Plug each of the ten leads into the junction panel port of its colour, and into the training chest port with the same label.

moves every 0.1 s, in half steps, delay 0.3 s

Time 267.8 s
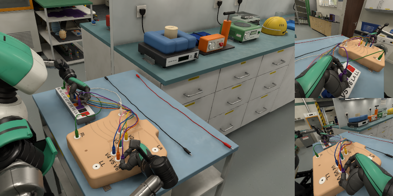C533 R486653388429567521526497596001t517535607i518557608m507545562r490543556l478542551e452637301 L429659476502566425400503501001t518465607i518443608m507455562r490457556l478458551e320631521

Rt501513493i503488493
Rt500512494i500489494
Rt501513493i495491494
Rt504513493i496490494 L500502500
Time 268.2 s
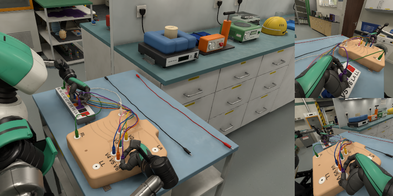C533 R486653388429567521526497596000t518535606i523557608m507545562r490543556l478542551e452637301 L429659476502566425400503501001t518465607i518443608m507455562r490457556l478458551e320631521

Ri502487491
Rt503510495i501488492
Rt502505498i498492495
Rt502504498i501494496
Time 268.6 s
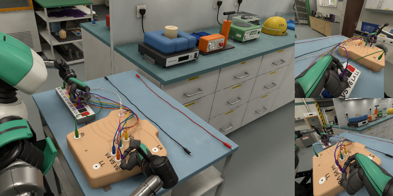C533 R486653388429567521526497596000t516537605i522557609m507545562r490543556l478542551e452637301 L429660476502566425400504501001t518465607i518443608m507455562r490457556l478458551e320631521

hold
hold
Rt501506498
hold
